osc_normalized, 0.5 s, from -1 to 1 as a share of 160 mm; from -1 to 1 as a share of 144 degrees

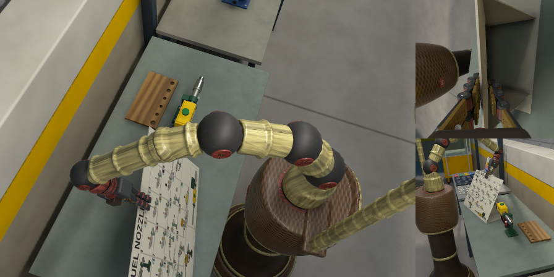R 563 195 340, -52 -10 -85, 84 16 -53, 14. Base. Camera 376 526 1556, 2 -46 -89, -97 -23 9

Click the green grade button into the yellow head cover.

[0.005, 0.002, 0.021, 0.000, 0.000, 0.000, 0.45, 0.000, 0.000, 0.000]
